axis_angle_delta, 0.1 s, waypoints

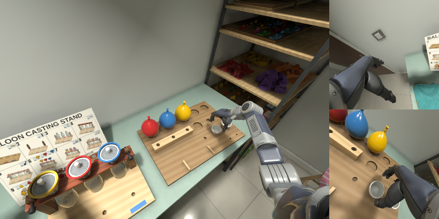R 612 -394 884, 0 0 -100, 92 40 0, 76, tips 15 1 124, 24 92 126, 6 92 125, -10 40 66, -21 39 60. L 161 683 1245, 0 0 -100, -60 -80 0, 96, tips 15 12 123, 21 -106 124, 4 -106 125, -13 -107 122, -28 -104 102. Base. Camera 114 -10 1547, 71 -9 -70, -13 -99 0

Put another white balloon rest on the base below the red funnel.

right position: -0.1 -0.1 -2.4; gripper: 7.6; thumb: 0.0 0.0 0.0; index: 0.0 0.0 0.0; middle: 0.0 0.0 0.0; ring: 0.0 0.0 -0.1; little: 0.0 0.0 -0.1
left position: 0.0 0.0 0.0; rotation: -0.57 -0.79 -0.22 0.2
base: 0.0 0.0 -0.1
